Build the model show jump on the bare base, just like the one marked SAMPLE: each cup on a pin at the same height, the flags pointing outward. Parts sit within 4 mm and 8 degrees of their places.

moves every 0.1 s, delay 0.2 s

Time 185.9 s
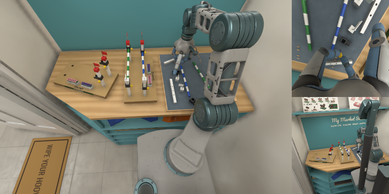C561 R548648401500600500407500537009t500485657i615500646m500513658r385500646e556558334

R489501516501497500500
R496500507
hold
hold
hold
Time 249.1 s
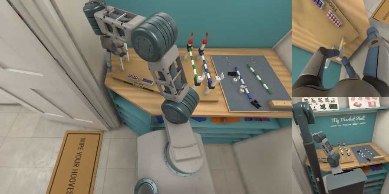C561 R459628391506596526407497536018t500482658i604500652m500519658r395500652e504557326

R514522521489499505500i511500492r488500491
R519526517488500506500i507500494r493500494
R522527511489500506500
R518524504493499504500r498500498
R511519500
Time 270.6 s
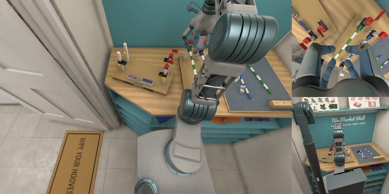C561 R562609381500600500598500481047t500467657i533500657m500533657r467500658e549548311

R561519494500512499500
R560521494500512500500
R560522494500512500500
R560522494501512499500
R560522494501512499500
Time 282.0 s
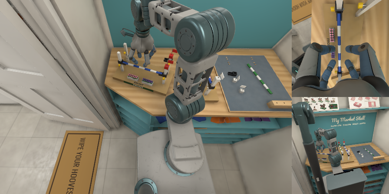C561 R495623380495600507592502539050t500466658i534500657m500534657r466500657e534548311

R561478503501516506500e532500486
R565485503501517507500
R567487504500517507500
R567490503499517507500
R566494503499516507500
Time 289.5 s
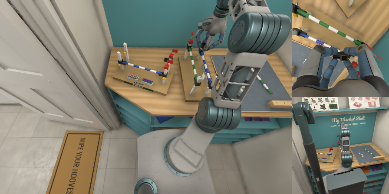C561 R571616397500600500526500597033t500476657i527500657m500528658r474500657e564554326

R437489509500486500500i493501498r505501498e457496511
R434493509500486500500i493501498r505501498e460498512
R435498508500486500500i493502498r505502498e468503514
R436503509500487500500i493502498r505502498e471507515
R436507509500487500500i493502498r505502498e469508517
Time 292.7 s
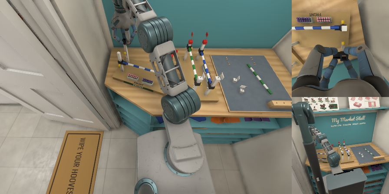C561 R470621410500600500461500592033t500476657i527500658m500528658r475500657e505571349

R500503500i493502497r504502498
R500503500i493502497m501493498r504502498
R500503501i493502498m501493498r505502498
R501502501t500503499i493502498m501493498r505502499
Ri493502498m501493498r505502499
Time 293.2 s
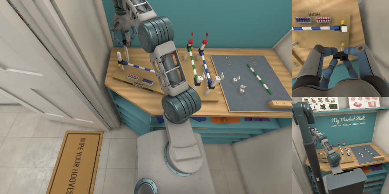C561 R470623410500600500461500592033t500475657i527500657m500528657r474500657e506571348

Ri493502497m501493497r505502498
R500500500i493502497m501493497r505502498
Ri493502497m501493497r505502498
R500505500i493502498m501493498r504502498
R500512501i493502498m501493498r504502498e497497497
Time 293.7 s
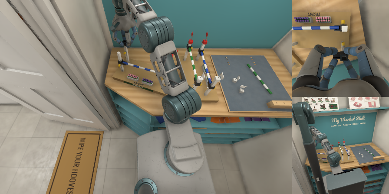C561 R470624410500600500461500592033t500475657i527500658m500528658r475500657e506571349

R501518502i493502498m501493498r505502498e496497497
R500522501i493502497m501493497r505502498e500498499
R501518501i493502497m501493497r505502498
R501511501500500500500i493502497m501493497r505502498
Ri493502498m501493498r505502499
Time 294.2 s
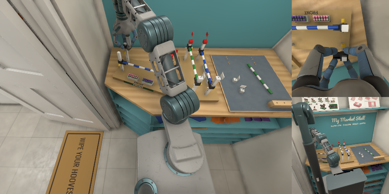C561 R470632411500600500461500592033t500475657i527500658m500528658r474500657e506570348

R500501500i493502498m501493498r504502499
Ri493502498m501493498r505502499
Ri493502497m501493497r505502498
Ri493502497m501493497r505502498
Rt500501500i496501499m501496499r503501499
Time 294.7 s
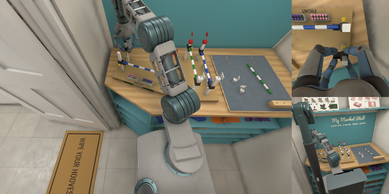C561 R470634411500600500461500592033t500475657i527500658m500528658r474500658e506570348

R500499500t500501500i499500500m500499500r500501500
Rt500498500i502500500m500502500r498500500
R500499500t500496500i504500500m500504500r496500500
R500495500t500491500i507500500m500507500r492500500
R500487500i507500500m500507500
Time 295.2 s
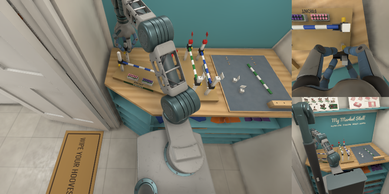C561 R470633411500600500461500592036t500474658i529500658m500529658r473500658e506570348

R501474499500501500500t500495500i503500500m500503500r496500500
R504459499500503500500t500499500m500500499
R513452497500499500500
R529454493500491500500
R546463490500486500500i499500499m500499500
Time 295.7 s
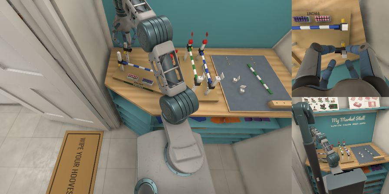C561 R471620411500600501462499593050t500466658i535500658m500535658r466500658e505569348

R558477487499487500500
R563489486499493499500
R564495486500502499500
R564495485500508500500
R564495485499511500500
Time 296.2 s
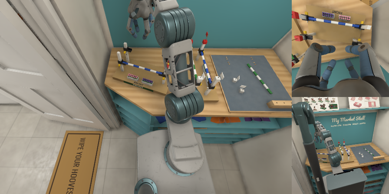C561 R498606405500600501447500585048t500466658i533500657m500534657r466500658e526557337

R563495486499512500500e536490479
R564496486499514500500
R565495485500514500500
R563496485500515500500
R563498486499515499500
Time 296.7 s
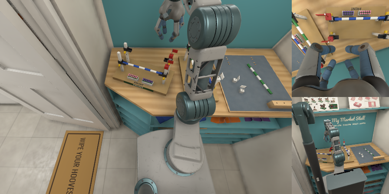C561 R533604397500600500467499594048t500466658i533500657m500534657r466500658e544551325

R564501486499516500500
R564504486500516500500
R563507486500516500500
R563511486500516500500e526501493
R563516486500516500500e527502494
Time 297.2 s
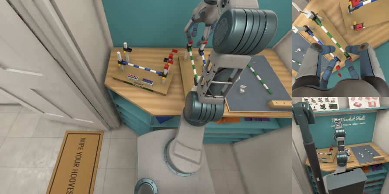C561 R564603390500600501492499600048t500466658i533500657m500534657r466500658e555550319

R562519486500516500500
R560521487500515500500
R558524487500513500500
R558528487500510500500
R557529487500502499500
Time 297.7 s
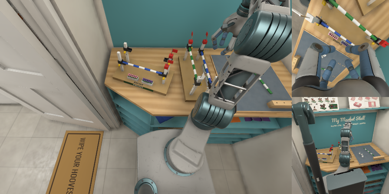C561 R600613382500600500524500597048t500466658i533500657m500534657r466500658e571551317

R555529488500489499500
R554529488501477499500
R554528488501470499500
R552527488500466499500
R551527489500464499500
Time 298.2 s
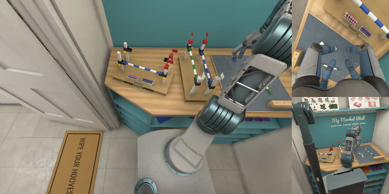C561 R631629375500600500508500600048t500466658i533500657m500534657r466500658e588557318

R551528490500463499500
R552528489501463499500
R552528490501463499500
R552527489501464498500
R549526490501469498500
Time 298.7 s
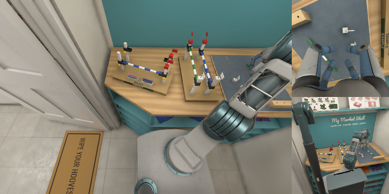C561 R659644368499600500445500584048t500466658i533500657m500534657r466500658e608570320

R545524491501478498500
R536519494501488498500
R523512497
R511505500
R504501500500501499500
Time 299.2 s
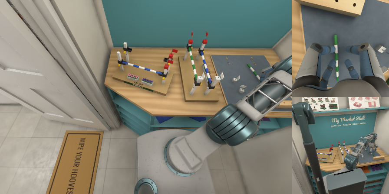C561 R682657363501600501417500555048t500466658i533500657m500534657r466500658e623589320

hold
hold
hold
hold
hold
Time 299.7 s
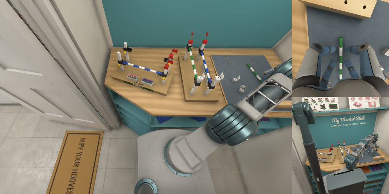C561 R684657363502600501417501556048t500466658i533500657m500534657r466500658e623590321

hold
R500509501500500501500t500506500i490500500m500495500r506500500
R500517501499500501500
R500518500499500501500t500506500i496500500m500495500
R499512501t500506500i496500500m500495500r506500500
R500507500500500501500m500495500
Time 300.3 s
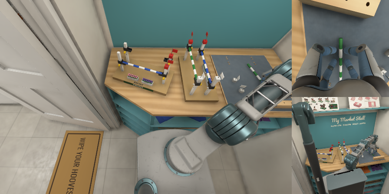C561 R683663363501600500417500556038t500472658i526500657m500529657r472500658e624593321

R500502500t500502499m500498499r502500499
Rt500505498i493500497m500493497r507500497
Rt500501500i499500500m500498500r501500500
R500500500t500504501i496500501m500497501r503500501
Rt500503501r502500502
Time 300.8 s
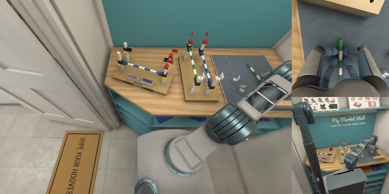C561 R683664363500600500417500556027t500478657i522500656m500523656r477500656e625594322

Rt500505500i496500501m500497501r504500501
Rt500506500i495500500m500495500r505500500
Rt500505500i494500500m500495500r506500500
Rt500500499i499500500m500495500r506500500
Rt500503499i496500498m500498499r502500499
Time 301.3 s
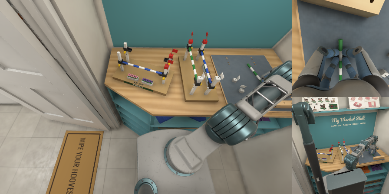C561 R683664363500600500417500556017t500483658i518500659m500519658r482500658e625594321

Rt500506497i491500495m500494497r506500496
Rt500509496i486500493m500490494r510500493
Rt500509496i485500493m500488494r513500493
Rt500506497i490500495m500493497r507500497
Ri494500497m500496498
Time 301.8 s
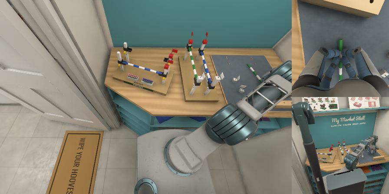C561 R684664363500600500417500556009t500487656i514500657m500515656r486500656e625594322

Ri492500496m500495497r506500497
R500501500t500505498i491500496m500493497r507500497
R500500500t500506497i490500495m500492496r509500496
R500499500
R500498500
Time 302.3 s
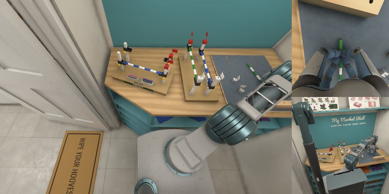C561 R684664363500600500417500556009t500487656i514500657m500515656r486500656e625594321

R500494500
R498490501
R489485502500498500500
R478480504500495500500
R466471506500493500500
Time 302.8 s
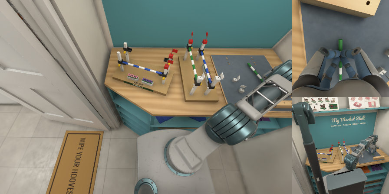C561 R681660363500600500416499555009t500487656i514500657m500515656r487500656e623591321

R457464508500492500500
R452459509500491500500e468458491
R451458508499490500500e468465490
R451458508499490501500
R450458509500490501500
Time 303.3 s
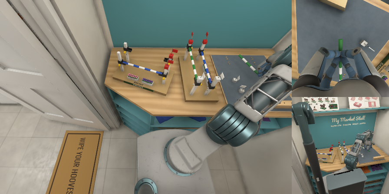C561 R660641367501600501409501541009t500487656i514500657m500515656r487500656e607568317

R450458510500490501500
R450458509499490501500
R450459509499490501500
R452461509499490501500
R461468507500492500500
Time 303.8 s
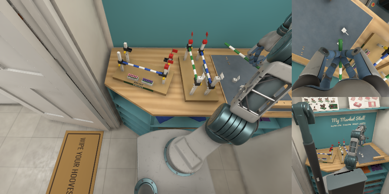C561 R633619372500600501403500524009t500487656i514500657m500515656r487500656e591556313

R471478506500494500500e480493504
R476483505499495501500e472493512
R475484505499495501500e473495511
R466480507500494500500e477496504
R456474508500493500500e478496500
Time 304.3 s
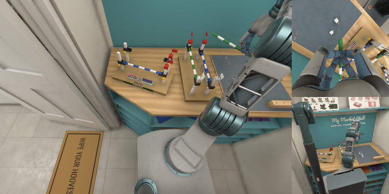C561 R616606375500600500401500512009t500487656i514500657m500515656r487500656e578552315

R446472510500491500500
R440475512499490500500
R440479511499490501500
R439482511500490501500
R437487511500490501500
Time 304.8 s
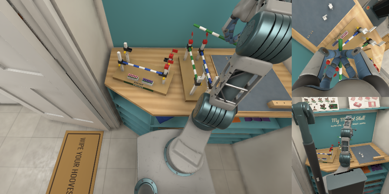C561 R588593380500600500400500496009t500487656i514500657m500515656r487500656e565550316

R437490511500490500500
R437493512500490500500
R437495512500490501500
R436496512500490501500
R437496512500490501500
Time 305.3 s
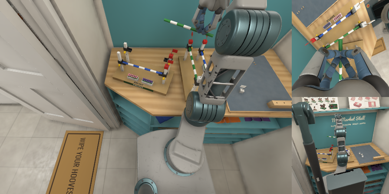C561 R554588386500600500403500477009t500487656i514500657m500515656r487500656e552550319

R437500512500490500500
R438506511500490500500
R448522509500493501500
R463541507500496501500
R480555504
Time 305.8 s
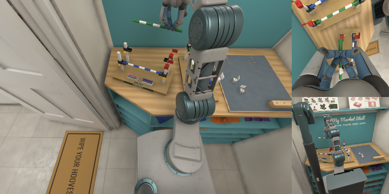C561 R522591392500600500408500461009t500487656i514500657m500515656r487500656e538551327

R492561502
R500559500
R502551499
R502537499
R502522500
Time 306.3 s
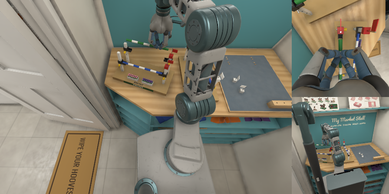C561 R516621393500600500409500460009t500487656i514500657m500515656r487500656e538551325

R502510500
hold
hold
hold
hold
hold
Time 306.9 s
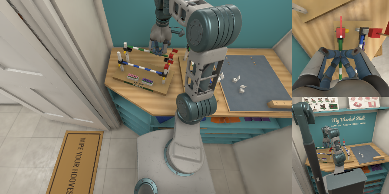C561 R516627393500600500408500460009t500487656i514500657m500515656r487500656e538551325

hold
R500503499500500501500
R501506498500499502500e499498497
R501508499e499499498
R500510500
R500509500
R501507500
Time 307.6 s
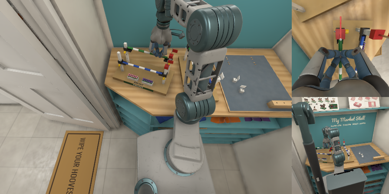C561 R516630393498600500409498459009t500487656i514500657m500515656r487500656e538551325

R500505500501500500500
R500504500
hold
hold
hold
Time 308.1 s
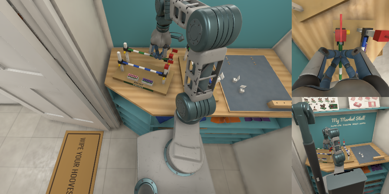C561 R516633393498600501409499459009t500487656i514500657m500515656r487500656e538551325

Rt500503498i493500496m500495497r506500496
R500499500t500491500i507500499m500508500r492500499
R500498500t500478501i522500501m500522502r477500501
R500497500t500474501i527500501m500527502r473500502
R500490500t500480501r478500502
R500480500500500499500i512500500
R503464499m500504500
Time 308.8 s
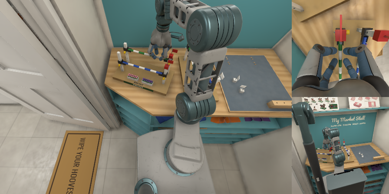C561 R516632393498600501409499459051t500465657i534500657m500535657r466500657e538551325

R509453497499500499500
R526453492499503499500
R543462487499506499500
R556477483499508500500
R562491481499509500500
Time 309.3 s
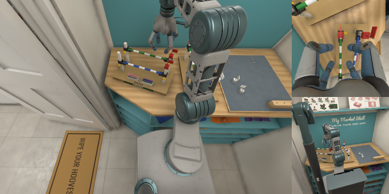C561 R522613391500600501408500460063t500459657i541500657m500541657r459500658e540550321

R564500480500509500500
R564502480500510500500
R564505481499510500500
R563508481499510500500
R562513481500510500500
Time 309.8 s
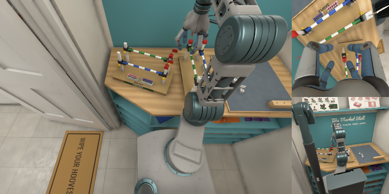C561 R557608381499600501402500478063t500459657i541500657m500541657r459500658e555548308

R562516481500510499500
R561520482500509499500
R559524482500509499500
R557528482500510499500
R556530483500510499500
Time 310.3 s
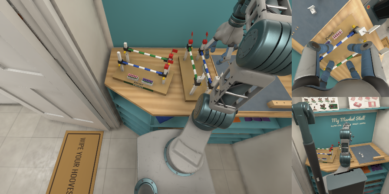C561 R590617370499600500400499495063t500459657i541500657m500541657r459500658e566548303

R555532484500510500500
R555534484500510500500
R555534483500510499500
R553534484500509499500
R547530486501508499500
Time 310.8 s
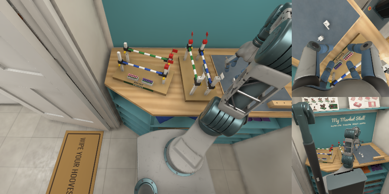C561 R621634361499600500401499514063t500459657i542500657m500541657r459500658e580551307

R540525489501507499500
R526517493500505499500
R514510496500503499500
R506503499
hold
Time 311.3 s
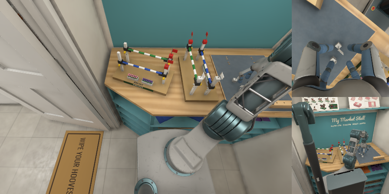C561 R641647355499600500404499526063t500459657i542500657m500541657r459500658e593555309

hold
R499500501
hold
hold
hold
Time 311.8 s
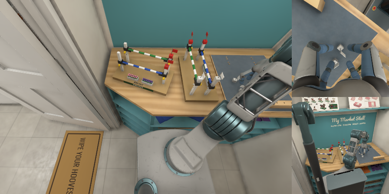C561 R642648355500600500404500527063t500459657i542500657m500541657r459500658e593555309

R500510500
R500521500
R500532500
R500536500
R499528500
R500517500
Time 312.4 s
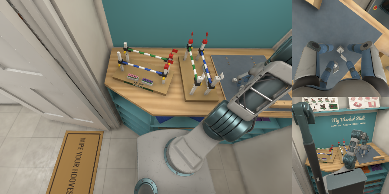C561 R642658355499600500404499527063t500459657i542500657m500541657r459500658e597558313

R500507500
hold
hold
hold
hold
Rt500505500i496500500m500495500r505500500
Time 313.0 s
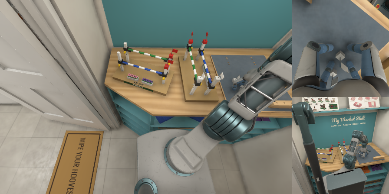C561 R642664355500600500404500527063t500459657i542500657m500541657r459500658e598559314

hold
Rt500505500i496500500m500495500r505500500
Rt500505500i496500500m500495500r505500500
Rt500505500i496500500m500495500r505500500
Rt500505500i496500500m500495500r505500500
Rt500505500i496500500m500495500r505500500
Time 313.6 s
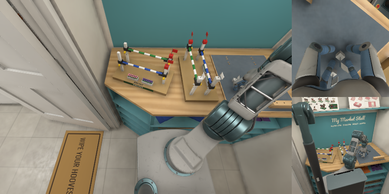C561 R642664355500600500404500527049t500467657i536500657m500534657r466500658e598559314

Rt500505500i496500500m500495500r505500500
Rt500505500i496500500m500495500r505500500
Rt500505500i496500500m500495500r505500500
Rt500505500i496500500m500495500r505500500
Rt500505500i496500500m500495500r505500500
